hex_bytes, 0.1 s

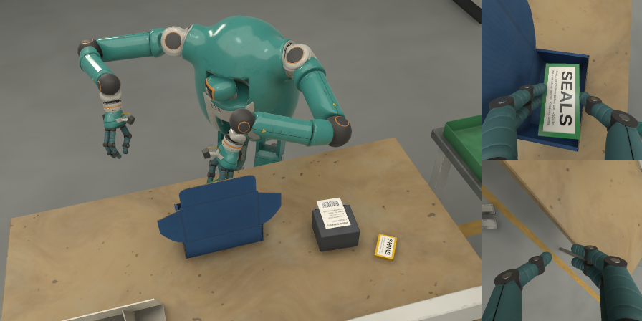R -479 1204 1324, 4 90 -43, -43 -37 -82, 29, tips 0 -24 145, 12 22 146, -12 22 147. L -144 1150 1093, -41 88 -22, -36 7 93, 50, tips 0 34 145, 12 -31 146, -12 -36 147. Base. Camera 2180, -4 69 72, 100 5 0

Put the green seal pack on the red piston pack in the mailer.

800800800800800800C43800800800800800800800800800800800800800800800B908008008008008008008008008007F889D7CD
